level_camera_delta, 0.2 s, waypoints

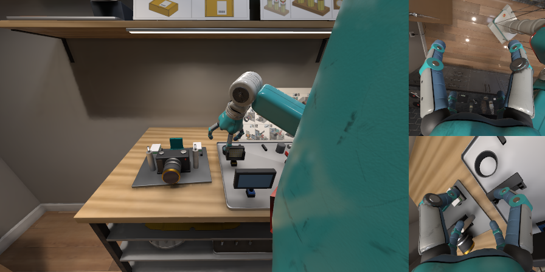R 73 249 454, -15 90 42, 4 43 -90, 80, tips 0 -47 123, 46 0 123, 0 47 123, -46 0 123. L -447 -241 -297, 0 100 0, 57 0 82, 126, tips 0 73 123, 73 0 123, 0 -73 123, -73 0 123. Base. Head -55 28. Camera 387, 0 47 88, 100 0 0

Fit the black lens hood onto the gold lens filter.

R527512541475525503499t500500500i500500500m500500500r500500500 L500500500 B500500500
